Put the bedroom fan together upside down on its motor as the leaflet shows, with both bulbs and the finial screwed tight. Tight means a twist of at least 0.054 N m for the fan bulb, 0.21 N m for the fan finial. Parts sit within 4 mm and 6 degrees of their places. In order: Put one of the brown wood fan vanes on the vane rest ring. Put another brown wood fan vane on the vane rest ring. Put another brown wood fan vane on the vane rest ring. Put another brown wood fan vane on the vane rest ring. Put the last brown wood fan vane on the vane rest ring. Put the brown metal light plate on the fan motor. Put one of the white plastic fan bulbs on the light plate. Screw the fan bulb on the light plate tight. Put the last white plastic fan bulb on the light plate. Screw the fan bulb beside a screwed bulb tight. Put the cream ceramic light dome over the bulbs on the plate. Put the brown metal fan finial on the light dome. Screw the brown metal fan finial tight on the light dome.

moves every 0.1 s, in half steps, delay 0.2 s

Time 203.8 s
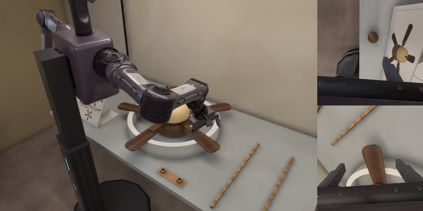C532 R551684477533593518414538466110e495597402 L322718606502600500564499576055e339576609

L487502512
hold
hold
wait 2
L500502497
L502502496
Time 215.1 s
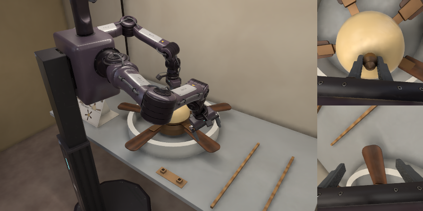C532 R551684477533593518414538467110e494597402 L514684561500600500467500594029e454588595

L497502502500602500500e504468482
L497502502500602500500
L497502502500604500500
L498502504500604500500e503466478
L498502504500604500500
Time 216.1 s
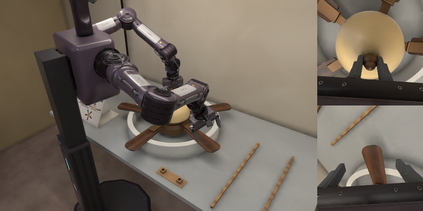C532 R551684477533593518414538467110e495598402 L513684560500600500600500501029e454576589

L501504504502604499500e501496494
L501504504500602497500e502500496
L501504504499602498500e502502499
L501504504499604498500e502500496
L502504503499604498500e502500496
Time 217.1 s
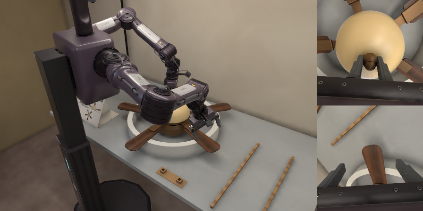C532 R551684477533593518414538466110e495597402 L513685561499600500461500408029e455576588

L503504500499604498500e502502499
L503504500499604498500e502502499
L500504500499604498500e502500496
L500504500497604500500e502498493
L500504500498604501500
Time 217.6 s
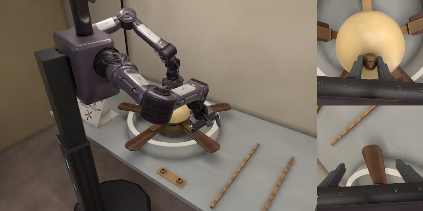C532 R551684477533593518414538466110e495598402 L513685561500600500402500481029e455576588

L500504500500596500500
L500504500500560500500
L500504500500522500500
hold
hold
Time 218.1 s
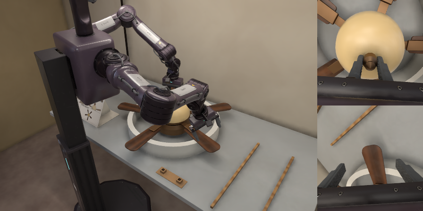C532 R551684477533593518414538467110e495598402 L513685561499600500411499545029e455572585

L498502501
hold
hold
hold
L497500500
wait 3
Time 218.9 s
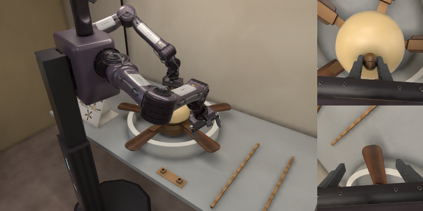C532 R551684477533593518414538467110e494598402 L513685561499600500411500546029e455572585

L497502500500500500510
hold
hold
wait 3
L497500502500490500500
L498502501500450500500
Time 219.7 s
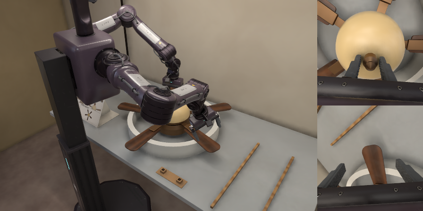C532 R551684477533593518414538467110e494598401 L514685561499600500411499546039e455572585

L497502500500410500500
L497502500500396500500
L497502500500394500500
L497502500502392499500
L496502501502394499500
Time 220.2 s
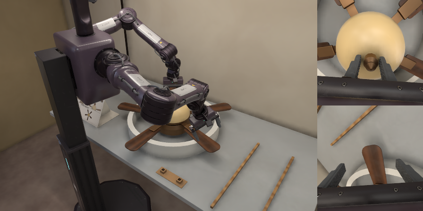C532 R551684477533593518414538467110e494598401 L514685561499600499402499480039e454579590

L496502501500394500500
L498502501500392500500
L498502501500394500500
L497500500500394500500
L496500501500394500500e500508503
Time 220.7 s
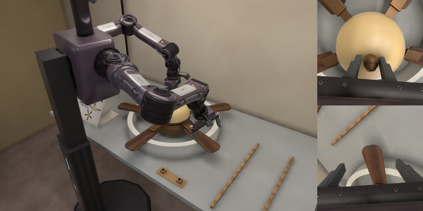C532 R551684477533593518414538467110e494598401 L514685561500600500467500406039e454588595

L496502501500394500500e502498496
L497500500502392499500e502496496
L497500500502392499500e504494492
L497500500500394500500e504496492
L497502500500394500500e504502495
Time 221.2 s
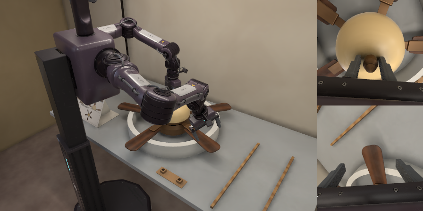C532 R551684477533593518414538467110e494598401 L514685561500600500564500423039e453589596

L497502500500392500500e502498496
L496502501500392500500e502496496
L496502501500394500500e502496496
L497500500500394500500e502494496
L497502500500394500500e504506495
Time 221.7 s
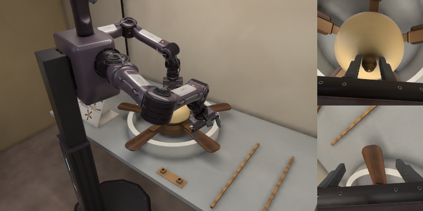C532 R551684477533593518414538467110e494598401 L514685561500600500599500515039e453589595

L498500501500392500500e502502499
L497502502500392500500e502498496
L496500501500404500500e502496496
L494500499500444500500
L496502501500482500500
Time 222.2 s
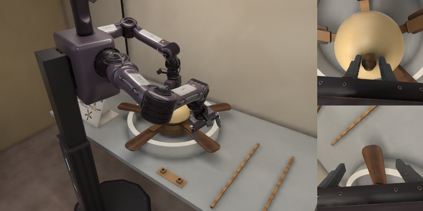C532 R551684477533593518414538466110e494598401 L514685561500600500540500592039e453590595

hold
L498500501500500500461
hold
hold
hold
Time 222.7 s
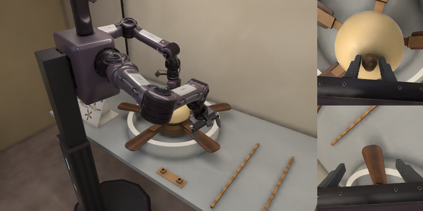C532 R551684477533593518414538467110e494597402 L514685561500600500524500597038e454590595

hold
hold
L497500502500510500500
L497500502500550500500
L497500502500588500500e503468488
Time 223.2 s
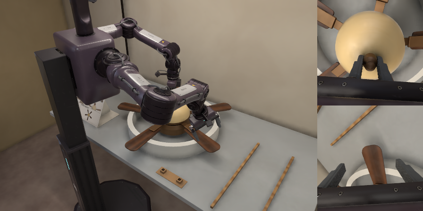C532 R551684477533593518414538467110e494597402 L514685561499600500527500596028e454590595

L498500504500602500500
L498500504500604500500
L498500504499604498500
L498500504499604498500e503464480
L500500503500606500500
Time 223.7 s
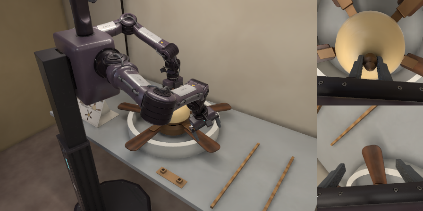C532 R551684477533593518414538467110e494598402 L513685560500600500593500537028e454583592

L501500504502606499500
L501500504502604499500e502484486
L501500504502604499500e502496493
L501500504499606498500e500498500
L501500504499606498500e502498496
